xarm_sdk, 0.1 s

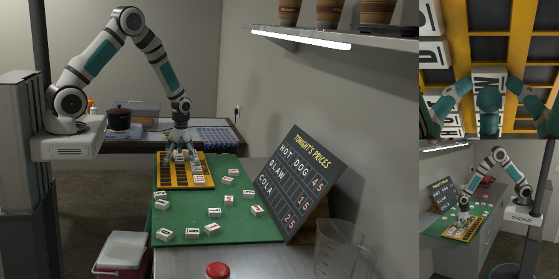R 472 234 49, -1 0 -100, -59 81 0, 96, tips 0 -119 127, 112 -36 129, 17 22 148, 13 -17 93, -26 -9 147. Base. Camera 365 -1251 653, 15 93 -32, 99 -14 5
arm.set_servo_cartesian([471.8, 233.9, 48.5, 179.8, -0.2, -144.2])
arm.set_gripper_position(517)
arm.move_thumb(0.0, -118.6, 127.3)
arm.move_index(111.5, -36.2, 129.3)
arm.move_middle(17.1, 22.4, 147.5)
arm.move_ring(12.6, -17.1, 93.1)
arm.move_little(-26.3, -8.6, 146.6)
base.move(0.0, 0.0, 0.0)

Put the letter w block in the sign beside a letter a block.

arm.set_servo_cartesian([471.8, 233.9, 48.6, 179.8, -0.2, -144.2])
arm.set_gripper_position(548)
arm.move_thumb(0.0, -118.1, 127.3)
arm.move_index(111.7, -36.4, 129.7)
arm.move_middle(22.6, 29.8, 147.0)
arm.move_ring(12.7, -16.5, 93.4)
arm.move_little(-33.6, -10.6, 144.5)
